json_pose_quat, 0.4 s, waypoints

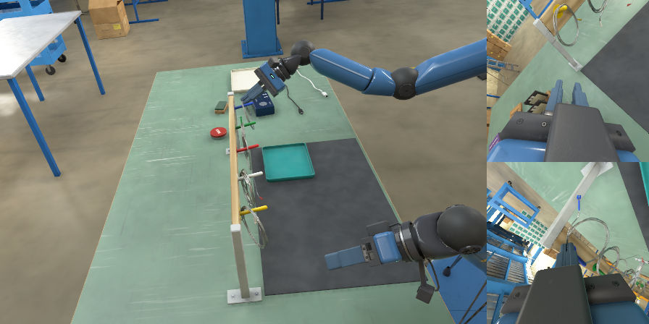R 890 -206 1059, 80 32 -50, -59 48 -65, 1. L 675 377 1015, 86 -11 -50, -45 -61 -65, 22. Camera 755 860 1614, 12 -80 -59, -99 -8 -9
{"right": {"position": [0.890, -0.206, 1.059], "rotation": [0.484, -0.499, 0.709, -0.116], "gripper": 0.001}, "left": {"position": [0.675, 0.377, 1.015], "rotation": [0.176, -0.766, 0.403, -0.469], "gripper": 0.022}}

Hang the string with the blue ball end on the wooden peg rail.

{"right": {"position": [0.891, -0.206, 1.056], "rotation": [0.484, -0.497, 0.711, -0.118], "gripper": 0.022}, "left": {"position": [0.675, 0.378, 1.015]}}
